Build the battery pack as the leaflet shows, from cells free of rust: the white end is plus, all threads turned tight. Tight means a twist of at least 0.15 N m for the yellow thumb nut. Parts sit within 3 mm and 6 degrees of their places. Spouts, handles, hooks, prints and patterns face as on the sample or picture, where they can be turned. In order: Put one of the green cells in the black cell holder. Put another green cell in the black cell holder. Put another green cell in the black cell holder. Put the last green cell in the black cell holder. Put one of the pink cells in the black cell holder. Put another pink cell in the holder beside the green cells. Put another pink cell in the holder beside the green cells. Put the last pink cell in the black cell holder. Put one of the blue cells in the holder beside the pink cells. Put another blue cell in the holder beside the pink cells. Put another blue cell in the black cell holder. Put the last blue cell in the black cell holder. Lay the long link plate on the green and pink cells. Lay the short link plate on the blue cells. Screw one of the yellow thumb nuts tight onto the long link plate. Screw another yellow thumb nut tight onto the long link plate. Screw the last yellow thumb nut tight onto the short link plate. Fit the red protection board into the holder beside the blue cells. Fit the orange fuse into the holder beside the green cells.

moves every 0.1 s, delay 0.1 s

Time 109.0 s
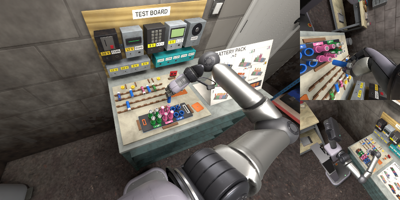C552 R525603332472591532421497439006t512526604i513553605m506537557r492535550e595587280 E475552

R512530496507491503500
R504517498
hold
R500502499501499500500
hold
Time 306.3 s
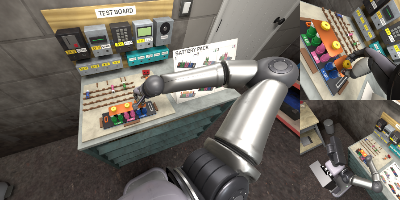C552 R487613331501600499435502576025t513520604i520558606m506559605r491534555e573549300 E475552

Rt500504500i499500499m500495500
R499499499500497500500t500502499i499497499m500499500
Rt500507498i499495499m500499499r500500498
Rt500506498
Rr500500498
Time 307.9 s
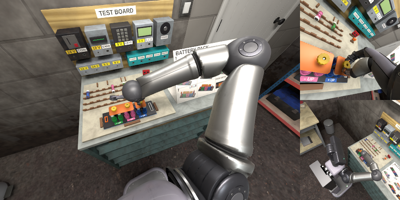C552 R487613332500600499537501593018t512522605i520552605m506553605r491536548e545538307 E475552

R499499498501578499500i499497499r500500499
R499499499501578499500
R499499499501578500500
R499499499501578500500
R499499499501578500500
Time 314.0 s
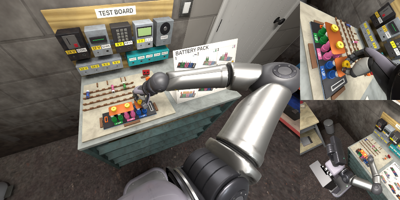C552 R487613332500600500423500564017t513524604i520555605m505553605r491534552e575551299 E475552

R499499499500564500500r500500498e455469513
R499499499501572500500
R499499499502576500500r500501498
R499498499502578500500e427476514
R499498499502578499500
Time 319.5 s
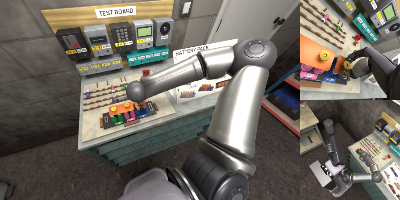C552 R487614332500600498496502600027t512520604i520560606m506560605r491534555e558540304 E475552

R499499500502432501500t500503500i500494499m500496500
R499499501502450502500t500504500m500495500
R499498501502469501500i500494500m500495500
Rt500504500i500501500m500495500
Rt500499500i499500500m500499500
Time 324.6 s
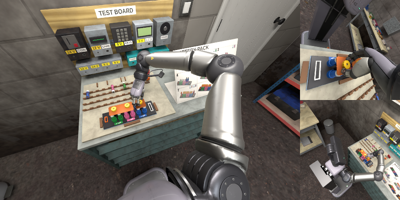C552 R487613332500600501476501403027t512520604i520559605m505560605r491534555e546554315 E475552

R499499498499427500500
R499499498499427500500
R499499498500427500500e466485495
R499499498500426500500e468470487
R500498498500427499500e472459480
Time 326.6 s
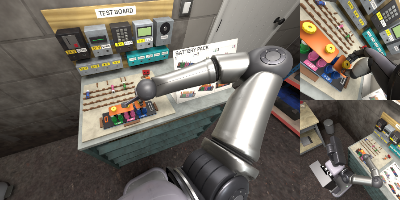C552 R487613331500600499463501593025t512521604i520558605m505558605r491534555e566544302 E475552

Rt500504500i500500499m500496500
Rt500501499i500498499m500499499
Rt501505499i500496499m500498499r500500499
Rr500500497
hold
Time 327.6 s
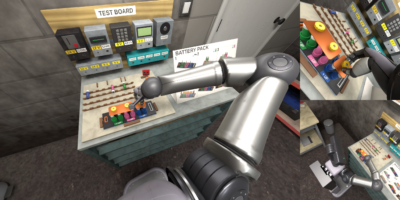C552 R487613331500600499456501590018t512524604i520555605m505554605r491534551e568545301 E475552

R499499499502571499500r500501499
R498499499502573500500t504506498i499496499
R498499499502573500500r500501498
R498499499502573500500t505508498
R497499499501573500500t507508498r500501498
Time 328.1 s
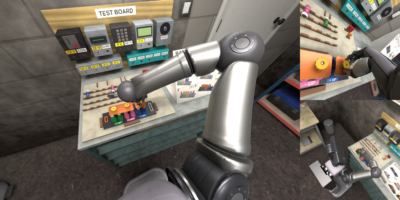C552 R487613332500600499543500590016t509524604i520554605m505552605r491535549e544536306 E475552

R497499500501574500500t509507499i499496499m500498499
R496499501501574500500t510507499
R497499501500574500500
R498499501500574500500
R498499501500574500500
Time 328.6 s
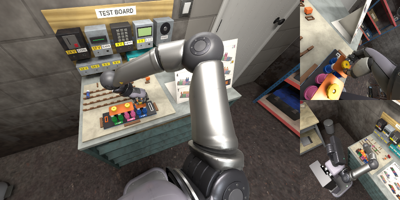C552 R487613331500600500599500516016t508525603i520554605m505552604r491536547e528539309 E475552

R499500501500574500500
R499499501501574500500t508507499
R500499501501561500500t504503500i499498500m500499500
R500499502500541500500t501500500i500499500m500501500
Rt499499500i500501500m500502500
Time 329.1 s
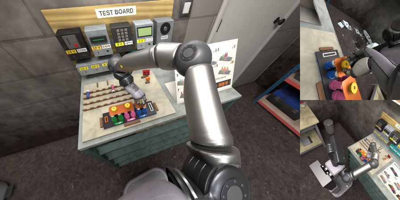C552 R486613331501600500571500429017t510524604i520554605m505553605r491536547e527544312 E475552

R500500501500507500500t500497500i500503500m500503500
R500500500500500500500t501497500i500504500m500503500
hold
Rm500502500r500500501
Rt502499500m500502500r500499504
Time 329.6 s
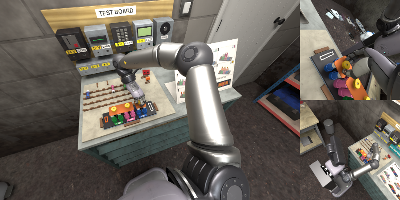C552 R487613331501600500558499419024t509521604i521558606m505557605r491536547e528545312 E475552

Rt503499500r500499504
Ri499501500r500499505
Rr500499504
Rr500499503
R500500499501500501500t501500501i500498500r500499502
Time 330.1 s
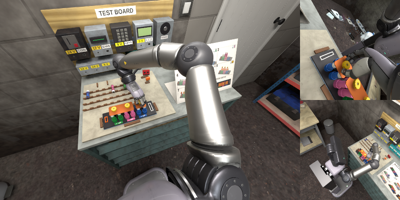C552 R487613331501600500559499419027t512520604i520559606m505559605r491534553e528545312 E475552

Rt501504501i500494500m500496501
hold
Rt500505500i500494500m500495500
Rt500505500m500494500
Rt500503499i500498499m500498499
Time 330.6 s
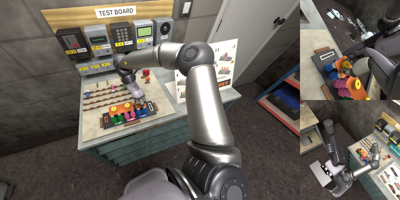C552 R487614331500600501559500419019t513523605i520554606m505555606r491533555e528545312 E475552

R499500499t501511497i499494498m500495498r500501499
Rt502520493i498490496m500492495r500500497
Rt502523491i498488496m500489495
Rr500500498
Rr500500498
R500499498500507500500r500500498
R500499499500517500500r500500498
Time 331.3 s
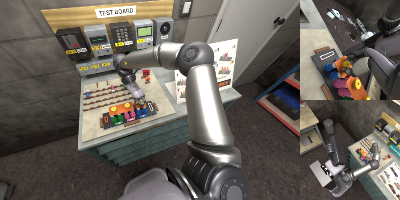C552 R487614331500600501559500419015t513525604i520553605m505554605r491534552e529545312 E475552

R500499499500527500500
R500499499500533500500r500501498
R499499498500536500500e521504502
R499499498500537501500t506522492r500501498e528509504
R498499498500537501500t509521492m499488495e533514505
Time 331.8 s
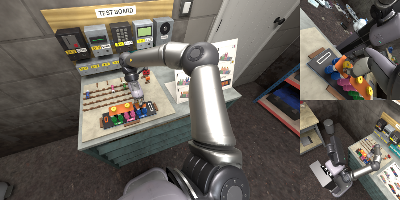C552 R487614331500600501531500405015t508525604i521552605m506555605r491535549e532545313 E475552

R498499499500537501500e536518505
R498499499500537500500t512522492r500501499e538519503
R498499499500538500500e537518501
R498499499500531500500t513522492
R497499499500521501500
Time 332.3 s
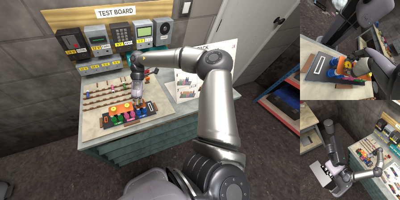C552 R487614331500600500483500401015t509525604i521551605m506555606r491536547e545551314 E475552

hold
hold
Rt512522491m499487494
hold
Rt513521492
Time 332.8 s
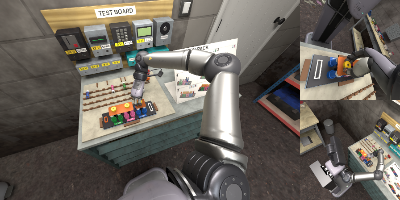C552 R487614331499600500466500406015t509525604i521551605m506555605r491536547e550553314 E475552

Rt506510498i499496499m499494498
Rt499500500i500501500m500500501
Rt500499500i500502500m500502500
Rt501498500i500503500m500503500
Rt501497500i500503500m500504500
Rt502495500i500506500m500504500r500499502
Rt503496500i499507500m500502500r500498505
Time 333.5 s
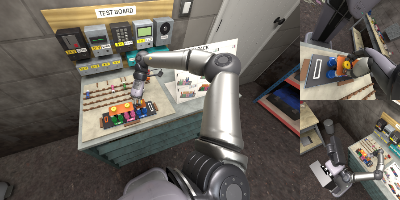C552 R487614331499600500465500406022t508522604i522554605m506558606r491536547e551553314 E475552

Rt503498500i499504500m499500499r500498505
Ri499501500r500499505
Rr500500504
Rt501500500
hold
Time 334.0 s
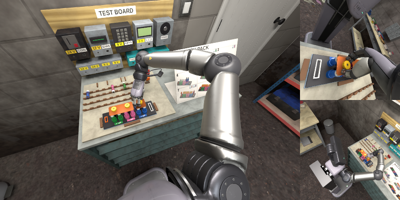C552 R487614331499600500465500406028t512519604i520560605m505559605r491534554e551553314 E475552

R499493499
R499482499
R499479499
R500483499
hold
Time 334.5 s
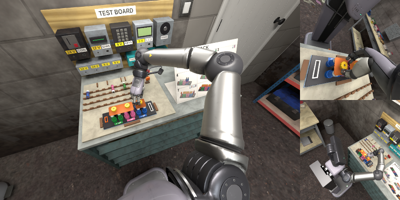C552 R487609331499600501465500406028t512519604i520560605m505559605r491534555e551551313 E475552

hold
hold
R499499499
hold
B505500500
B516501500
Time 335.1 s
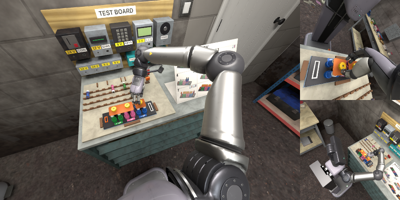C552 R487608331499600500465500406028t512519604i520560605m505559605r491534555e551551313 E475552

B526501500
B527501500
B517500500
hold
hold
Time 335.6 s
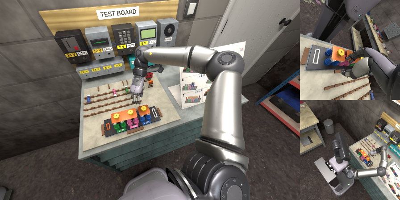C552 R487609331499600500465500406028t512519604i520560605m505559605r491534555e552551311 E475552

hold
hold
hold
hold
hold
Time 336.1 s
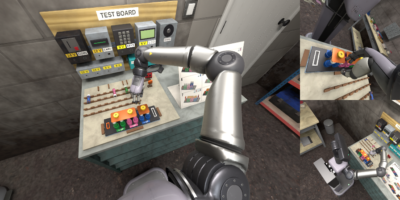C552 R487608331499600500466500406028t512519604i520560605m505559605r491534555e551551312 E475552

R500499498500478500500t500502500i500498500m500498500
R499499499501456500500t500504500i500495500m500496500
R499500499501437499500m500496500
R498499499501430499500t500504500i500495500m500496500
R499499499500427499500m500497500
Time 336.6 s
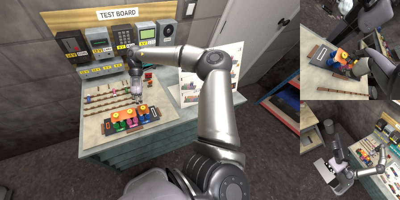C552 R487608331499600501508501400021t512522604i520555605m505556605r491534555e544551314 E475552

R499498499500426499500t500503500e466491498
R499499499500426499500t501504499i499498499m500498499e468476489
R498499498500426499500t500501500i499500500m500499500e470461479
R499499498500426499500t500504499i499497499m500498499e479459476
R501498498500426499500t501511496i499494498m500495498r500500498
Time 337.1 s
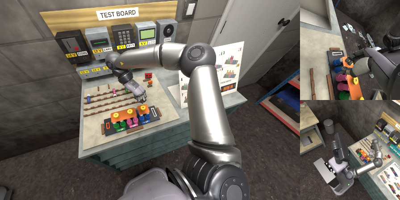C552 R486608331498600501587502451014t513526604i519552605m505552605r491534555e530546313 E475552

R501498499500425499500t500500501i501501501m500501501r500500501
R501499501500428499500t500502500i501500500m500499500r501500500
R501498509500439499500t499493502i501503501m500503501r500500501
R502498520500453499500t500496501i500502500m500502501
R504498534501464499500i500502501
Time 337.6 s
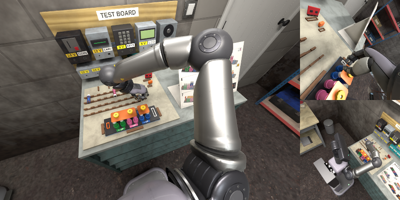C552 R487608333499600500592501540011t513528604i520551605m505552604r492534555e532536307 E475552

R506501545500470500500
R507502552500473500500
R507504555500473500500
R508505556501473499500
R508505556501473499500
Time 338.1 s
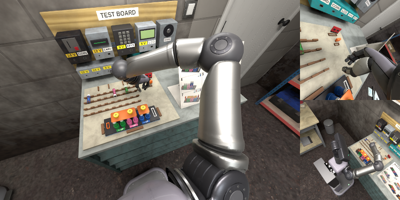C552 R489609351499600499569501573014t513526604i520552606m505553605r491534555e539538308 E475552

R508505556501473500500
R508506556501474500500
R508506556501474500500
R508507556501473500500
R508507556501473500500
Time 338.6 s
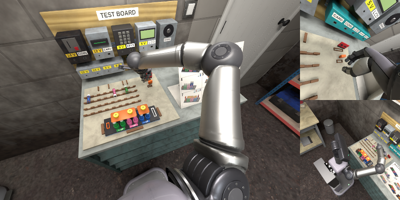C552 R492611372500600500539501592014t513526604i520552606m505553605r491534555e545544311 E475552

R507507556501473500500
R507508556500473500500
R507508555501474500500
R507509547501474500500
R505508537501475501500
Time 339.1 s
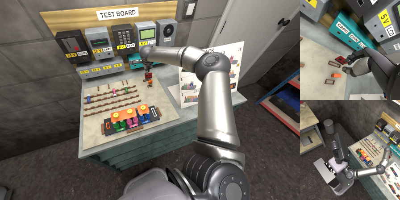C552 R496615396500600499501501600014t513526604i520552606m505553605r491534555e544555316 E475552

R504506523501481501500
R502502512
R501500504501495500500
hold
R499499499
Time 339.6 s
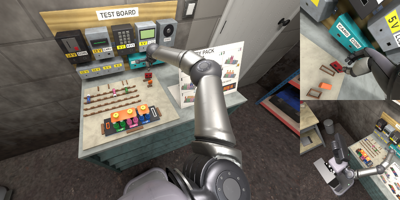C552 R497617402500600500485500599014t513526604i520552606m505553605r491534555e543560317 E475552

hold
R499501499
R499511499
R500522500500501500500
R500525500
R500521499
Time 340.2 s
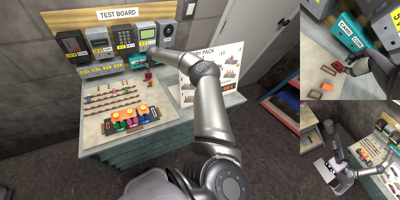C552 R497620402500600500485500599014t513526604i520552606m505553605r491534555e543561318 E475552

R500512499
hold
hold
Rt500504500i500495500m500496500
Rt500505500i500494500m500495500
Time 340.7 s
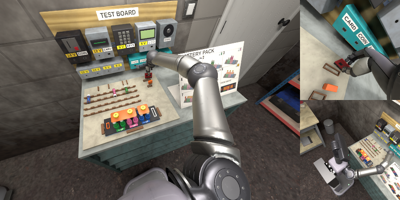C552 R497625402500600500485500599014t513526604i520552606m505553605r491534555e542564318 E475552

Ri500494500m500495500
Rt500504500i500493500m500495500
Rt500504500m500495500
Rt500504500m500494500
Rt500502499i499497499m500499499
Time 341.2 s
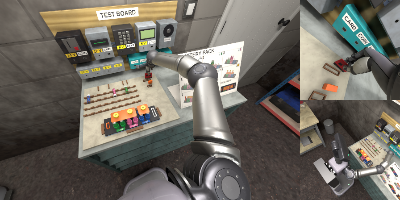C552 R497625402500600500485500599001t513531605i521544606m505545606r491534555e542564318 E475552

Rt501507497i498495498m500498498r500500499
Rt501509497i498495498r500500497
Rm500497498
Rm500496498r500500498
R499493499i499495498r500500498
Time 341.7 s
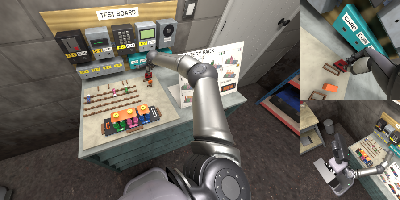C552 R497625402500600500485500599000t513532604i520543606m506545605r492534553e542564318 E475552

R500486499t501508497r500500498
R499472499
R500462498r500500498
R500466498
hold
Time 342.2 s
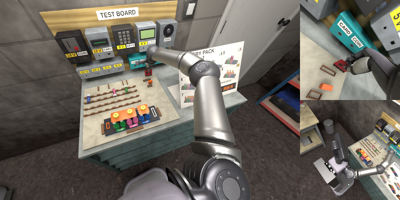C552 R497617402500600500485500599000t513532604i520543606m506545605r492534550e543561318 E475552

Rm499496498r500501498
hold
hold
R500497491501508500500
R501496481501516500500r500501499
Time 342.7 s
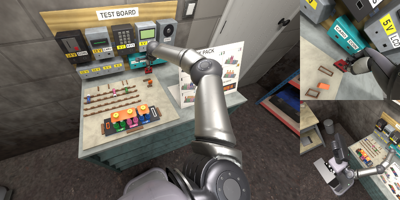C552 R497614402500600500486500599000t512532604i520543606m505545605r492535548e543559317 E475552

R502496468501522500500
R504497459501524500500
R505498454502525500500
R505499452502526500500
R505500451502526500500
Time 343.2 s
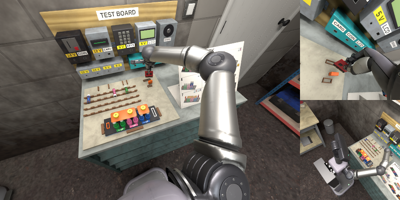C552 R498613390500600501514499599000t512532604i520543606m505545605r491536547e547552314 E475552

R505501450501526500500
R505501450501526500500
R505501450501526500500
R504501450501526500500
R504502450501526499500
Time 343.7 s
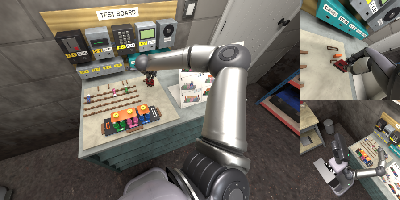C552 R500614371500600503546497589000t512532604i520543606m505545605r491536547e550545310 E475552

R504502451501526499500
R505502451500526499500
R505502451501526499500
R504502451501526499500
R504503450501526499500
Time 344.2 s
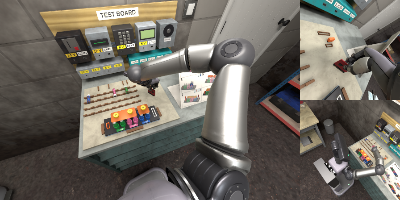C552 R502615351502600504576495565000t512532604i520543606m505545605r491536547e547541308 E475552

R504504451500526499500
R504504451500526499500
R504505452500526499500e493500502
R504505458501526499500
R503506467500524499500
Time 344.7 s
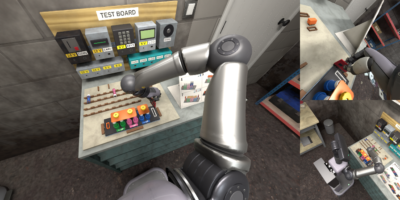C552 R504617333505600504593494536000t512532604i520543606m505545605r491536547e544539309 E475552

R501504479500518499500
R500502489t502509497i499496499
hold
hold
hold
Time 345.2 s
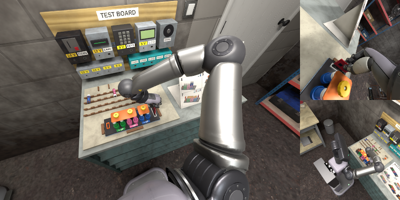C552 R505618328506600503598494521000t513532604i520543606m505545605r491536547e542540309 E475552

hold
R500503498502499499500t502515494i498492497m499493497r500500501
R501506497504498499500t504524488i496488494m499489494
R501507497504497498500t504528486i496486494m499487493
R501506498i497485493m499488493
R500505499501499499500t504526486i499481491r500500499
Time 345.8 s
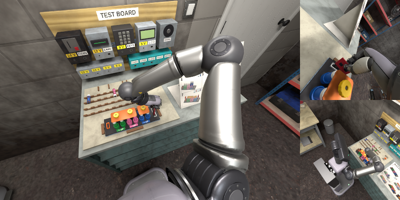C552 R505620327507600506597492522000t513535603i517545606m505543604r491536548e541540309 E475552

R500504499i497482491
R499503499t503526486i496484492
hold
hold
hold
hold
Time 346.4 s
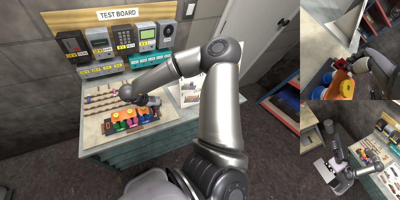C552 R505621327508599507597491523000t513535603i520544606m505544605r491536547e541541310 E475552

hold
R499503499
R499505499t502525487
R499506499
R499508499
R499509499
R499511499
R499512499
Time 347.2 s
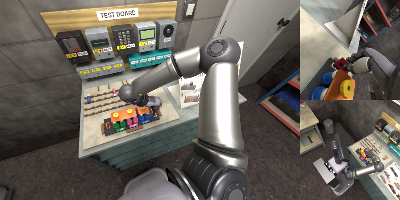C552 R505622328508599507597491523000t513536603i520544606m505545605r491536547e540541310 E475552

R498513499
hold
hold
hold
R497512498
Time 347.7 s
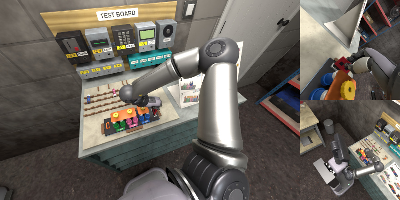C552 R505622328508599508597491522000t514538602i520547607m506547605r491536547e539541311 E475552

R498513499
R498514499
R497515499
hold
hold
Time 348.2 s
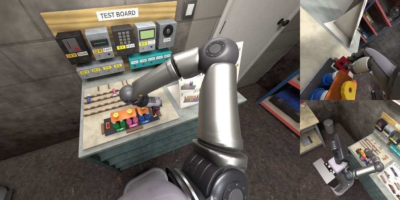C552 R505623328508599508597490522000t514539601i520548607m506547606r491536547e539542311 E475552

hold
R497510499
R497508499t502519490i495478491m498483491
R498505499
R498503499
